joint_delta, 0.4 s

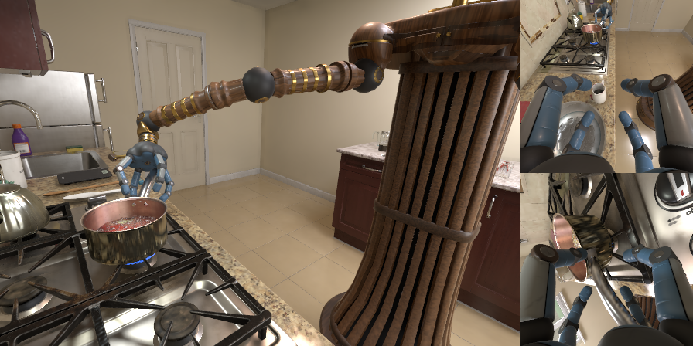R joints 12 85 115 44 115 96 -75, 860 -473 1045, 30 67 -68, -89 -7 -46, 95, tips 0 -60 179, 55 -1 179, -1 55 179, -55 0 179. L joints 18 106 137 52 -97 -115 -5, 762 463 1244, 5 -87 -50, -68 -39 62, 79, tips 0 50 179, 49 0 179, 0 -49 179, -50 0 179. Torso joints 453. Camera 1064 300 1353, -62 -73 -30, -77 64 3

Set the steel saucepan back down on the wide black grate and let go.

R497513496517495513496495t500505500i500501500m500500500r500500500 L500500500500500500500501t500500500i500500500m500500500r500500500
